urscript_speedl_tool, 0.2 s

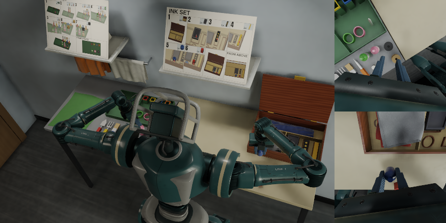R 247 1408 915, 0 100 0, 98 0 -18, 29. L -354 1331 1114, 25 97 4, 37 -5 -93, 31. Base. Camera 1512, -11 75 65, 99 15 0

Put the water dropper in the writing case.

speedl(in_tool([0.033, 0.141, -0.006, 0.01, 0.00, 0.17]), a=5) # right
rq_move(200) # right
speedl(in_tool([0.000, 0.000, 0.000, 0.00, 0.00, 0.00]), a=5) # left
rq_move(184) # left
set_base([0.000, 0.000, 0.00])
